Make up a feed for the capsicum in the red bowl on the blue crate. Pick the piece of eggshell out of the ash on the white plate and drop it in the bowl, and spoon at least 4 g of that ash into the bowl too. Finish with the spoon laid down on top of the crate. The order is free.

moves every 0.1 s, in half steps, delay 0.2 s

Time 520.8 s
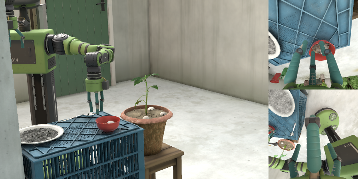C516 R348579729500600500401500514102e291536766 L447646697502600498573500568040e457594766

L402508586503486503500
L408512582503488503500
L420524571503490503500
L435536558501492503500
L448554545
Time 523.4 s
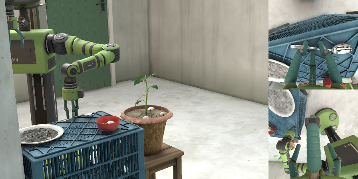C516 R348579729500600500401500514102e291536766 L415664726500600500563500577035e463596777

L500500500
hold
hold
hold
hold
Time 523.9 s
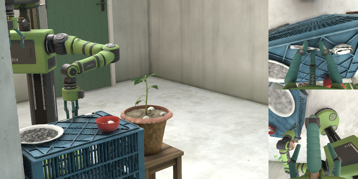C516 R348579729500600500401500514102e291536766 L415665726500600500563500577035e463596777

hold
L500500500500500500465
hold
L500502500
hold
hold
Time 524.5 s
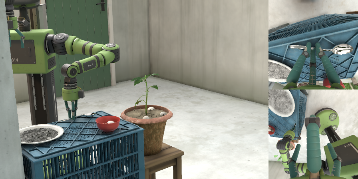C516 R348579729500600500401500514102e291536766 L415665726500600500563500578015e463596777

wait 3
L500476500502502501500
L501454498502506501500
L501446490500516500500
L503460484503528499500
L505476479503540499500
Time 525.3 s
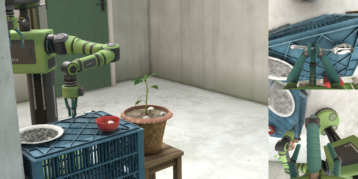C516 R348579729500600500401500514102e291536766 L416660726500600500565500576015e463596777

L505484474504544499500
L505488474504546499500
L505488474503546499500
L507490475503546499500
L507490475502546501500
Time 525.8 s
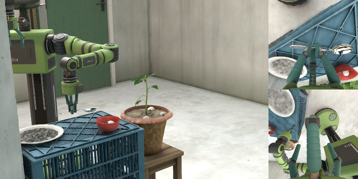C516 R348579729500600500401500514102e291536766 L417655721500600503584498554015e461595774

L507490475504548501500
L505490474503548499500
L505490474503546499500
L505490474503546499500
L507490475503546499500
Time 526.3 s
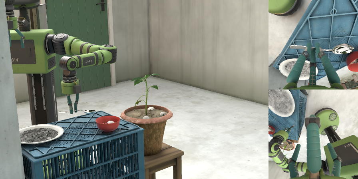C516 R348579729500600500401500514102e291536766 L418653716502600505598497521015e459596770

L506490477503548499500
L505488474503548499500
L505488474504546499500
L505488474504546499500e485496478
L506490477504546499500e489492483
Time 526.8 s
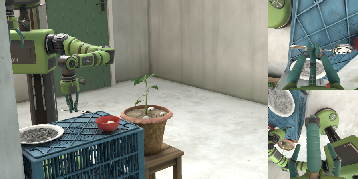C516 R348579729500600500401500514102e291536766 L419651710504600506599497486015e456597765

L506490477502548501500
L504490476502546501500
L505490474503546499500
L505490474503546497500
L507490475504546495500
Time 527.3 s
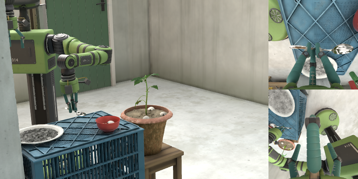C516 R348579729500600500401500514102e291536766 L420648705506600507588498453015e453596761

L504492476503546492500
L504494476503544491500
L504496476504544489500
L504496476503542486500
L504498476502542484500
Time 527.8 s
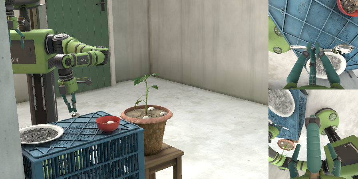C516 R348579729500600500401500514102e291536766 L421647700513599507567496426015e449596757

L504498476502542482500
L502500475501542479500
L502500477502540477500
L502502477500540477500
L504502478500540477500
